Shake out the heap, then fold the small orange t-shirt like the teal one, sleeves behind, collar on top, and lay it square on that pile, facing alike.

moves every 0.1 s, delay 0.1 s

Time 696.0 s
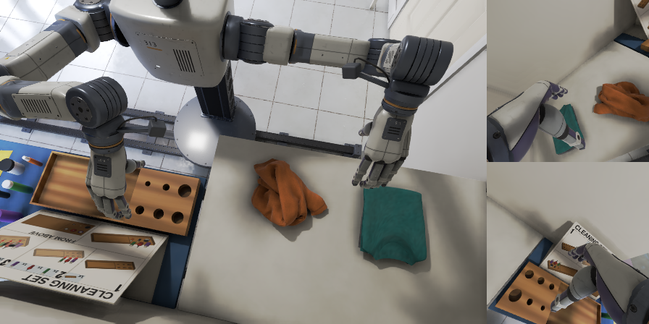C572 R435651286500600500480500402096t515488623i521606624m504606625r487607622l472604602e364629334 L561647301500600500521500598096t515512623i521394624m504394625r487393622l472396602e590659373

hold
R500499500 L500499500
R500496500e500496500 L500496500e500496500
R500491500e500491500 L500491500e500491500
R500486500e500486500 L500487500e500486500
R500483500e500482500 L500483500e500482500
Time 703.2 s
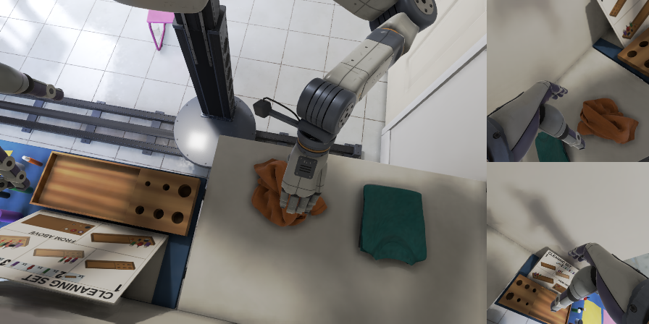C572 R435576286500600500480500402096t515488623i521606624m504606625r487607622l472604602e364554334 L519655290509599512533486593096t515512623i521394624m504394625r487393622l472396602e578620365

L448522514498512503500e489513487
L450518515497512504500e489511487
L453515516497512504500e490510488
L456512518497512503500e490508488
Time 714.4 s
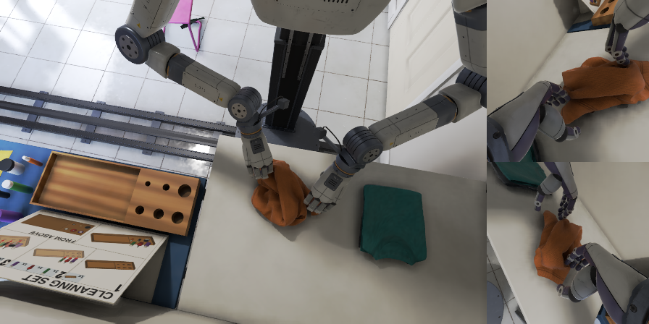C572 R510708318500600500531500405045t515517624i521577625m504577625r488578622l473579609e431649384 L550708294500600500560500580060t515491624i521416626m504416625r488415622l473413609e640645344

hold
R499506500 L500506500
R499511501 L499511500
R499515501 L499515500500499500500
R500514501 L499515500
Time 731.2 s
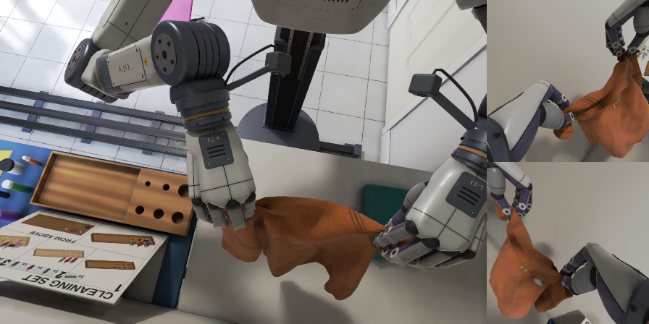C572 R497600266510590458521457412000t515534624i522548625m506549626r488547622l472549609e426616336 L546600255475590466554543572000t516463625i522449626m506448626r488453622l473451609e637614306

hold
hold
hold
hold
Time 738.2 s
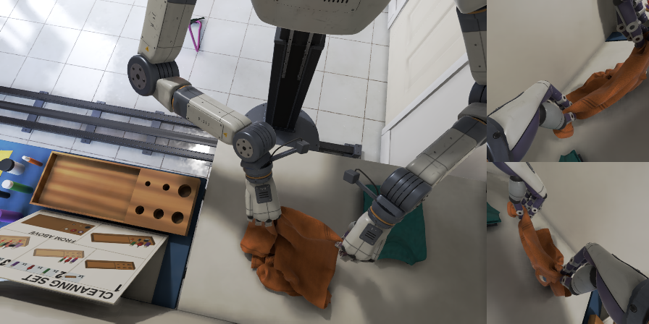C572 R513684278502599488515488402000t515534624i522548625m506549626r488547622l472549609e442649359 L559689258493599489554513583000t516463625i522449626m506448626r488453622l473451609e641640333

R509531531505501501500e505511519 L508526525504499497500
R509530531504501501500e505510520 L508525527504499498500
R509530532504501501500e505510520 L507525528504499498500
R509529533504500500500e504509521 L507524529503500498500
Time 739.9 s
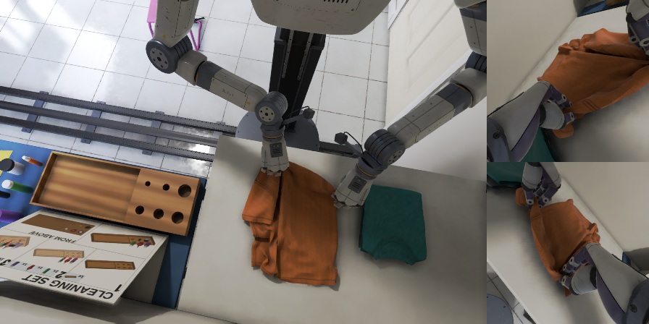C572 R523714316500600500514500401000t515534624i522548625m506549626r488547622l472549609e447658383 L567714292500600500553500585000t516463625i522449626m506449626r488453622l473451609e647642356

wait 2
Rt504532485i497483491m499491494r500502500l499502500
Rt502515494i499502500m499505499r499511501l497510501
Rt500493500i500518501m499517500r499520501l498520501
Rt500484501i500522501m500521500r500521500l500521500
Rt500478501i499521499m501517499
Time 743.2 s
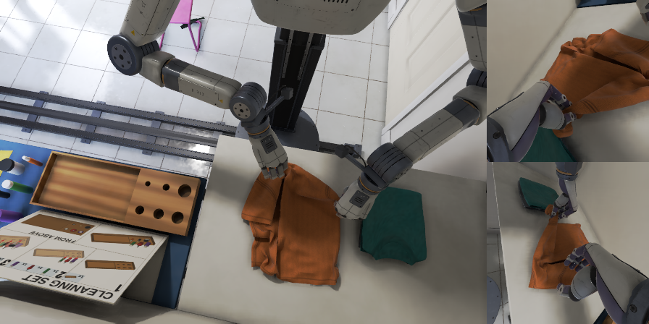C572 R515692313499600500558500419040t515519624i521575625m504574625r487575621l472577609e426642369 L566704283509599514552483584000t516463625i522449626m506449626r488453622l473451609e643642341

R488499492500482499500 L499505485
R488500491500482499500 L499509485
R489500491500482500500 L498512486
R489500491500483500500 L498514487
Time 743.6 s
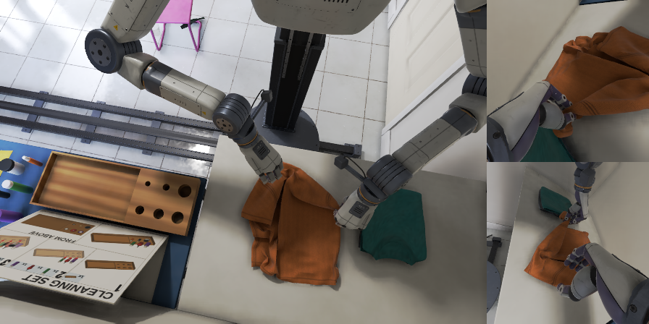C572 R511692310500600500577500436040t515519624i521575625m504574625r487575621l472577609e420633364 L565707278509598515552483584000t516463625i522449626m506449626r488453622l473451609e640643338

R490500492500485500500 L498514488
R492500494500488500500 L499512490
R495500495500491500500e495487488 L499510493
R497500497e497491492 L499506496
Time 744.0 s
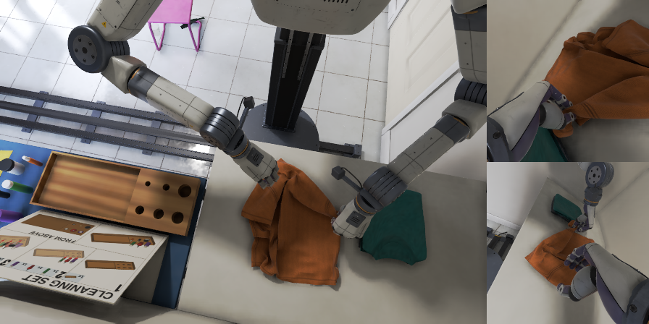C572 R507692307500600500588500452040t515519624i521575625m504574625r487575621l472577609e417627359 L565712273509598515552483584000t516463625i522449626m506449626r488453622l473451609e636645337

R498500499501498500500e499496497 L500502498
R500500500
hold
hold
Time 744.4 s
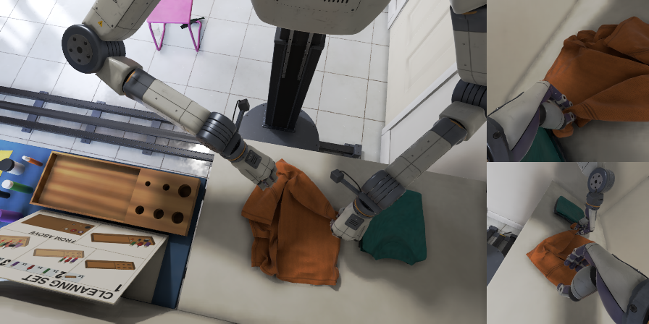C572 R507692306500600500589500455040t515519624i521575625m504574625r487575621l472577609e417626358 L564713272509598515552483584000t516463625i522449626m506449626r488453622l473451609e636645337

hold
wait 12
Lt503466483i497518492m499507495r499497500l499498500
Lt500488494i498500498m498493499r499486502l497487502
Lt499515500i499480500m499479501r499475502l498474501
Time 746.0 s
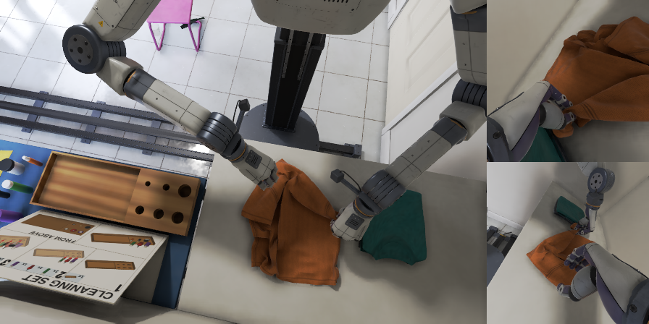C572 R507692306500600500589500455040t515519624i521575625m504574625r487575621l472577609e417626358 L564713272509599515552483584000t516463625i521448626m505448625r487452622l472450609e636645337

Lt500525500i500475500m500476501r500471500l500473500
Lt500529500i500477499m500480500r501480498l501484499
Lt500515500i500486499m500489499l502491499
Lt500504499i500495499l501495499
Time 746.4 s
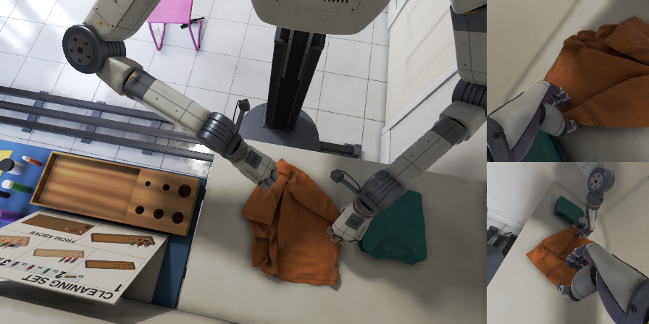C572 R507692306500600500589500455040t515519624i521575625m504574625r487575621l472577609e417626358 L564713272509598515552483584047t515485624i521424626m504423626r487422622l471423610e636645337

Lt500499500r500499500l501496499
hold
hold
hold
hold
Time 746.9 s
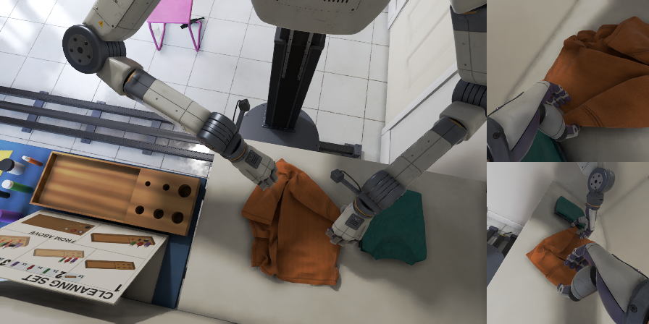C572 R507692306500600500589500455040t515519624i521575625m504574625r487575621l472577609e417626358 L564713272509598515552483584051t515486624i521421625m504420625r487420622l472418609e636645337

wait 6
L500495500
L501490500499500500500
L501483501497501501500
L502479502497501502500e513491500
L501476503496502502500
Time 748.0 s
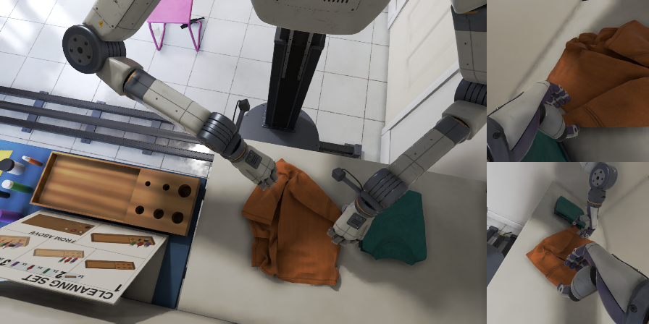C572 R507692306500600500589500455040t515519624i521575625m504574625r487575621l472577609e417626358 L565708273508599512553485584051t515486624i521421625m504420625r487420622l472418609e639643337

L501476504496503502500
L500477507496505503500
L500478511496506504500
L500480515496507504500
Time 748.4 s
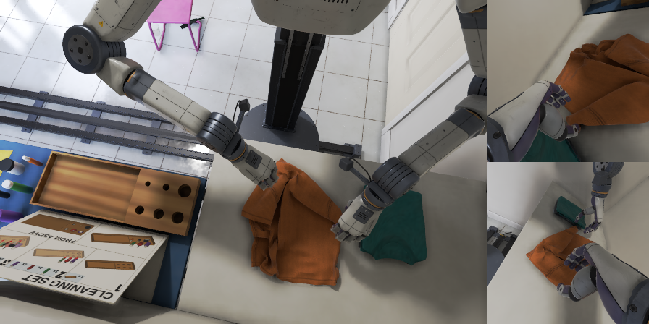C572 R507692306500600500589500455040t515519624i521575625m504574625r487575621l472577609e417626358 L565699274505600506557492582051t515486624i521421625m504420625r487420622l472418609e645639338

L499482517496508503500
L498487516497507503500
L498491513498506502500
L499495508499503501500
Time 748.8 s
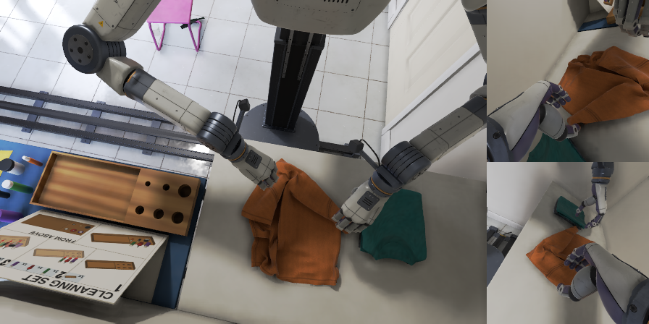C572 R507692306500600500589500455040t515519624i521575625m504574625r487575621l472577609e417626358 L564693280501600501565499576051t515486624i521421625m504420625r487420622l472418609e650635341

hold
hold
hold
R500500494500504500500 L500501494500499500500t500495500i500505500m500505500r500505500l500505500
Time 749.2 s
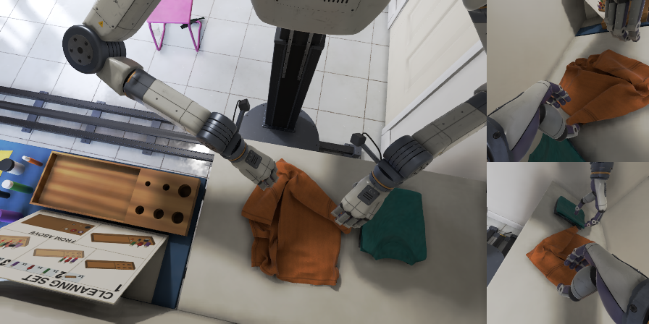C572 R507692306500600500589500455040t515519624i521575625m504574625r487575621l472577609e417626358 L564692282501600500566499575051t515486624i521421625m504420625r487420622l472418609e651634342

R500501486500508500500 L500502488500498500500
R499502477500512500500 L499503481500496500500
R499504471500516500500 L498504477500495500500t500493500i500503500m500501500
R499504467499519500500 L498503473500494501500t500501500i500499500
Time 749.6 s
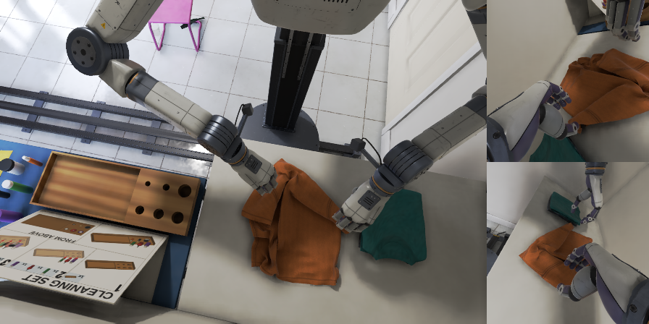C572 R507692300500600501583500444040t515519624i521575625m504574625r487575621l472577609e420629357 L564693277501600500564499577041t515481624i521425625m504425625r487425622l472423609e648636339

R499504465499520500500 L498504471500494501500t500494499i500503500m500502500
R499504463499521500500 L498504469500493500500t500502500i500500501m500501500
R500504462500521500500 L498504470500493500500
R500504463500521500500 L499503469499493500500i500499500
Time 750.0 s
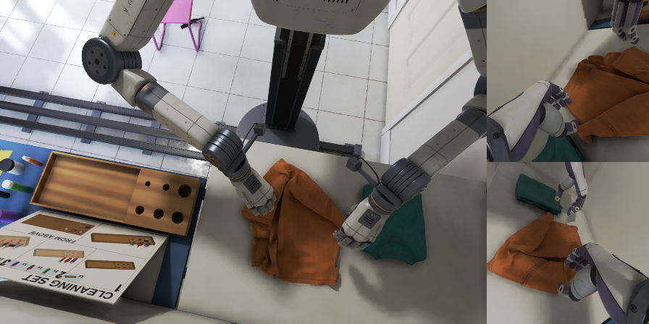C572 R506694286500600500565500424040t515519624i521575625m504574625r487575621l472577609e427635354 L563694265500600501557499582037t515478624i521427626m504426625r487425622l472423609e641639334

R499504462499521500500 L499504469499493500500
R499504463499521500500 L498504470499493500500
R499504463500521500500e525509485 L498504470500494500500
R499503463500521500500e527507484 L498504470500494500500
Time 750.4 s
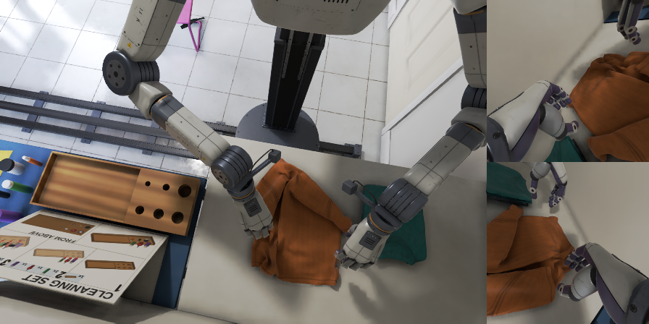C572 R506696271501600500541500409040t515519624i521575625m504574625r487575621l472577609e436640349 L562696253500600500549500587039t515480624i521426625m504426625r487425622l472423609e634642329

R499503463499521501500e528507483 L498504470500494500500
R500504465499520501500e529506484 L498504472499493500500
R500503468499518500500 L498503474499494500500
R500502474499515500500 L499502479499495500500
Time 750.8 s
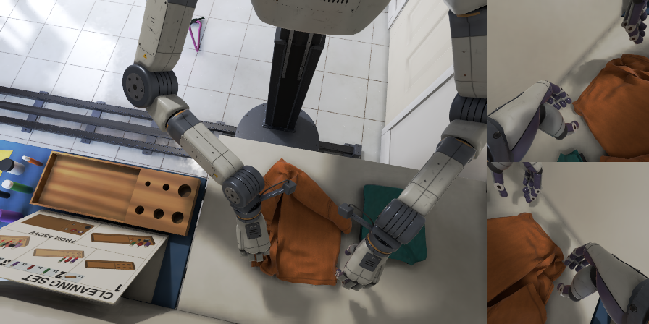C572 R506697257500600500513500401040t515519624i521575625m504574625r487575621l472577609e447642342 L562698242500600500541500591039t515480624i521426625m504426625r487425622l472423609e627643323

R499502481499511501500 L499502484500497500500
R500501489500506501500 L500501492500498500500
R500500496500502500500 L499500497
L500500500
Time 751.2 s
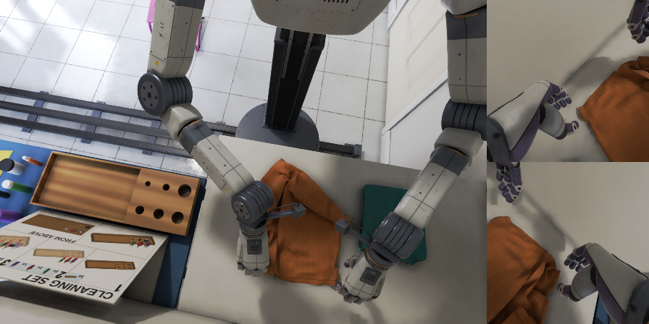C572 R505698250500600500500500400040t515519624i521575625m504574625r487575621l472577609e453642340 L561698236500600500537500593039t515480624i521426625m504426625r487425622l472423609e624643321

hold
hold
R499505498500502500500 L499505498
R498510497500504500500 L498510497
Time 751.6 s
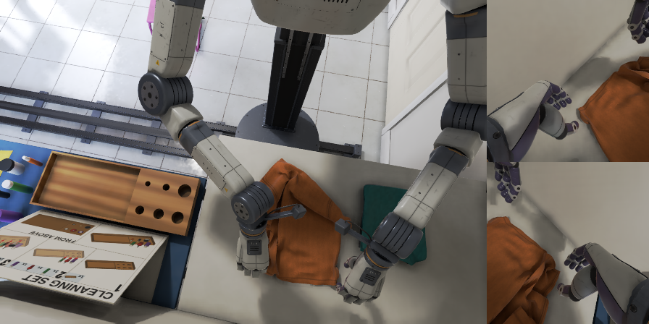C572 R505698250500600500500500400040t515519624i521575625m504574625r487575621l472577609e453642340 L561698236500600500537500593039t515480624i521426625m504426625r487425622l472423609e624643321

R497517496500505500500 L497516496
R496521495500506501500 L496519495
R496524495500506501500 L496524496500500499500
R498525496500505500500 L497526497
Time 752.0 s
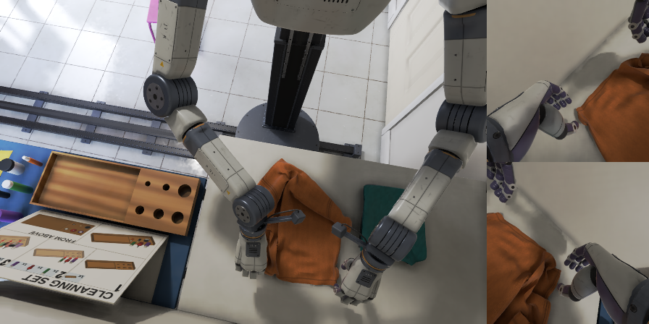C572 R504705249500600500493500400040t515519624i521575625m504574625r487575621l472577609e457644340 L560705234500600500537500593039t515480624i521426625m504426625r487425622l472423609e620645321

R499525497499504500500 L498526498
R499524499 L499523498
R500520500 L499519499
R500515500500501500500 L500514500
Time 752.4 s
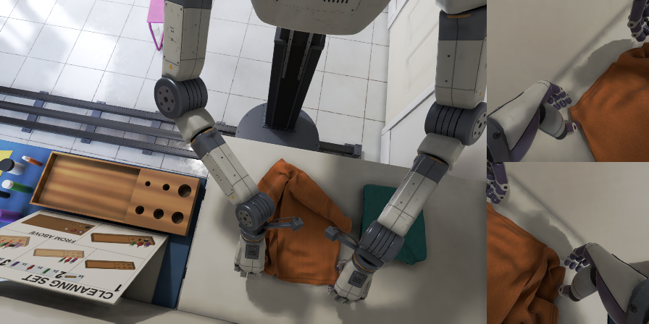C572 R503714248500600500488500401040t515519624i521575625m504574625r487575621l472577609e462646340 L559714233500600500537499593039t515480624i521426625m504426625r487425622l472423609e615646320

R500508500 L499508501
hold
R500500500 L500501500
hold
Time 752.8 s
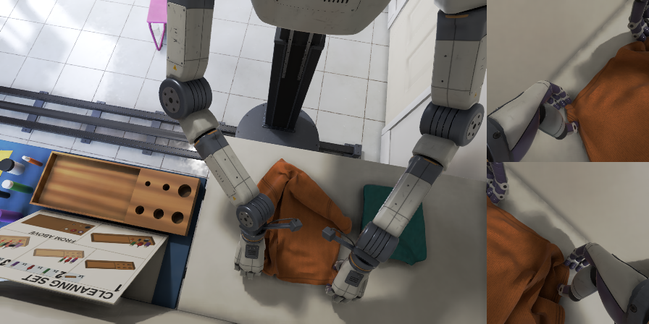C572 R503717248500600500488500401040t515519624i521575625m504574625r487575621l472577609e463646340 L559717234501600500537500593039t515480624i521426625m504426625r487425622l472423609e614647321

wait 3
R500501500 L500501500
R500503500 L500503500
R500504500 L500504500
R500503500 L500503500
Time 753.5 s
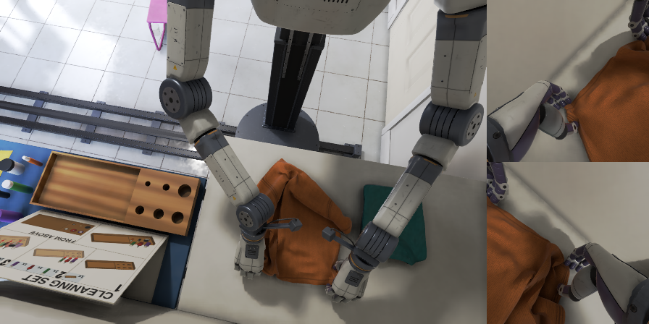C572 R503718248500600500488500401040t515519624i521575625m504574625r487575621l472577609e463646340 L559718234501600500537500593040t515481624i521426625m504426625r487425622l472423609e614647321

R500503500 L500503500
R500503500 L500503500
R500504500 L500504500
L500504500
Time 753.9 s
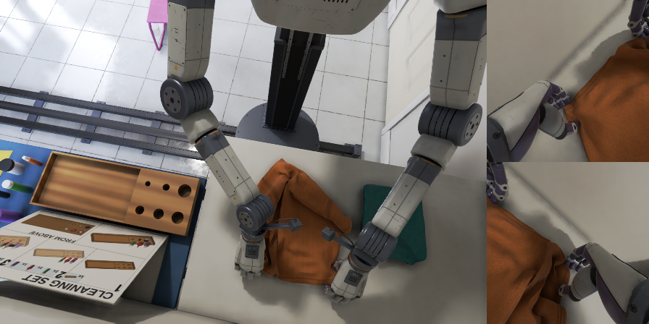C572 R504718248500600500488500401040t515519624i521575625m504574625r487575621l472577609e464646340 L559719234500600500537500593039t515481624i521426625m504426625r487425622l472423609e613647321

hold
R499503500
Rt501500500
Ri500499500 L501505500t500500501
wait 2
Rt501500501 L501505500
Ri501500500
